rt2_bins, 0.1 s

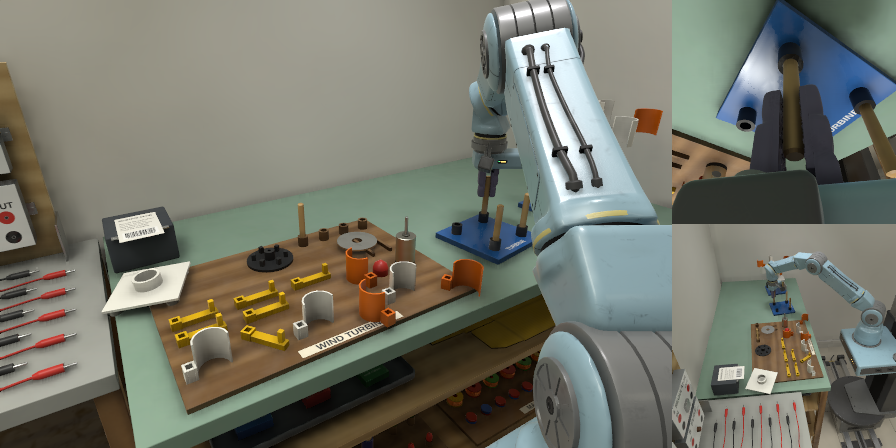R 577 -396 85, 0 -1 -100, -60 -80 1, 10. Base. Camera -38 291 417, 80 -43 -42, -48 -87 -3

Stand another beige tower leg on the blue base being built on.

0 128 128 126 128 128 128 232 128 128 128
